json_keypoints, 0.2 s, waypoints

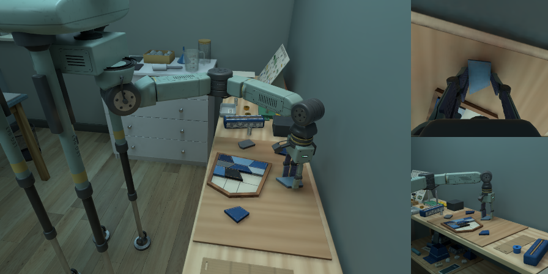R 807 -9 33, 0 1 -100, 29 -96 0, 45. Base. Camera 655 -728 608, -17 83 -53, 98 20 0
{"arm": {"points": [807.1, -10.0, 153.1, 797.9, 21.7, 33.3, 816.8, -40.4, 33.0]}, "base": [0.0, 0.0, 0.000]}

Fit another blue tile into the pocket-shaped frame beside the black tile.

{"arm": {"points": [807.0, -9.9, 155.6, 799.0, 18.2, 35.7, 815.7, -36.9, 35.5]}, "base": [-0.2, 0.2, 0.000]}
